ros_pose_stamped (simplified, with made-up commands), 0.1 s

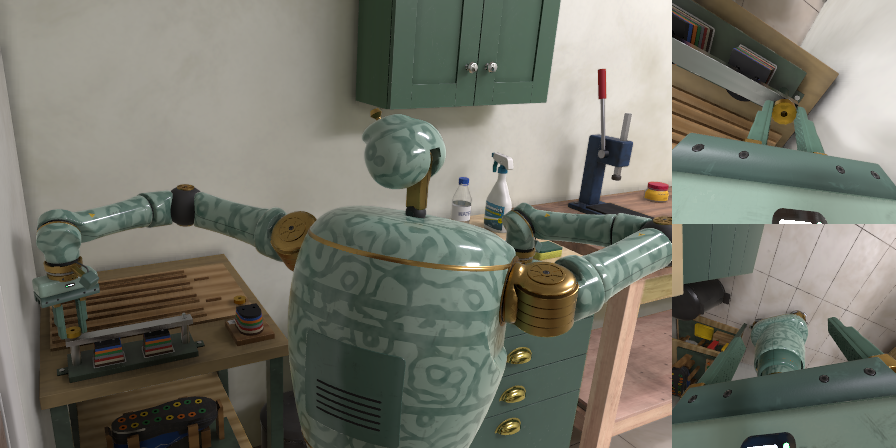R 432 -129 936, 0 0 -100, 0 -100 0, 110. L -194 610 955, -1 -1 -100, -95 32 0, 29. Base. Camera -859 -369 1564, 83 46 -33, 49 -87 2
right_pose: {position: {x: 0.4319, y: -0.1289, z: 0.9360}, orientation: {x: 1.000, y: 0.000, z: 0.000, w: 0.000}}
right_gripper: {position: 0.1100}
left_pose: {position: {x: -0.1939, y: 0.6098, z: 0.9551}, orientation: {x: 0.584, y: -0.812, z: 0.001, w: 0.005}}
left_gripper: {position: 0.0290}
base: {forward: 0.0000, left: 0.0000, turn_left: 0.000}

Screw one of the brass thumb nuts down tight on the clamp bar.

right_pose: {position: {x: 0.4322, y: -0.1289, z: 0.9359}, orientation: {x: 1.000, y: 0.000, z: 0.000, w: 0.000}}
left_pose: {position: {x: -0.1939, y: 0.6100, z: 0.9559}, orientation: {x: 0.578, y: -0.816, z: 0.003, w: 0.004}}
left_gripper: {position: 0.0241}
base: {forward: -0.0001, left: 0.0000, turn_left: 0.000}
